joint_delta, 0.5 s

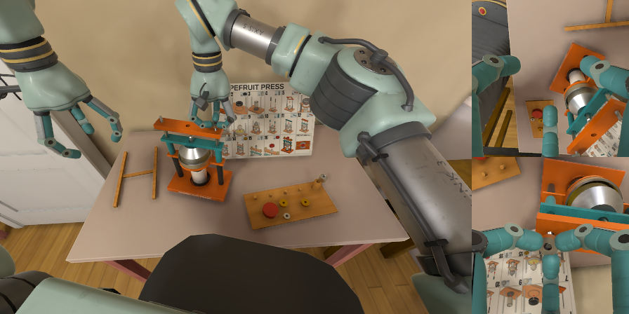R joints 103 -15 -81 56 -129 129 140, 487 154 290, -1 -2 -100, 40 92 -2, 15, tips 0 -17 132, 13 6 132, -13 8 132. L joints 121 73 -87 121 -123 146 46, 333 372 338, 0 0 -100, 64 77 0, 68, tips 0 42 147, 37 -21 147, -37 -21 147. Torso joints 325. Base. Camera 103 19 600, 67 13 -73, 20 -98 0

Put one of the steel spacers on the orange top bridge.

R492493490484502500490485t500503498i498498498m501499499 L500500500499500500500500t500500500i500500500m500501500 B500500500
